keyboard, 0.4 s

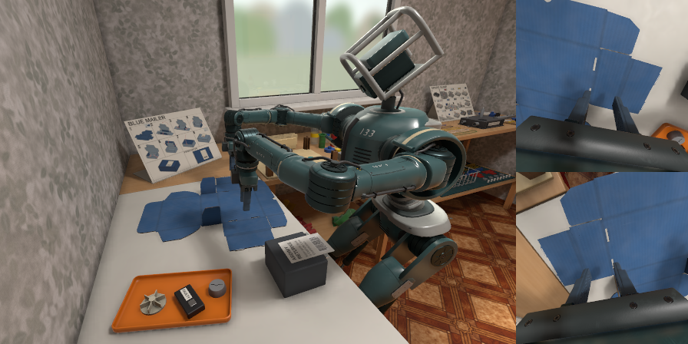R -117 410 987, -8 99 -12, 22 -10 -97, 40. L -53 408 709, -9 99 6, 21 8 -97, 40. Base. Camera 495, -1 40 92, 100 3 0

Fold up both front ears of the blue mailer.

R> d69 f35 w39 i1 l4 L> d80 f34 s6 i1 l3
